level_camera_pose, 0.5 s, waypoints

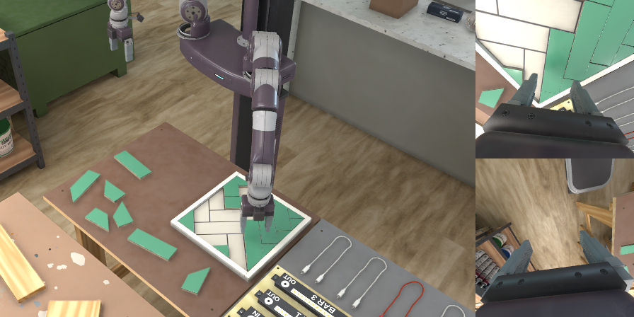R -396 1167 1925, -1 100 0, 68 1 -73, 94. L 129 1291 1142, 0 100 1, 100 0 9, 66. Base. Camera 1382, 4 66 75, 100 -6 0
R401792731499600500568501427094 L532823536500600501600500509066 B500500500

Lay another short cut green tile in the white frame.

R401792731500600500568500427094 L532823535500600500600500509066 B473572553
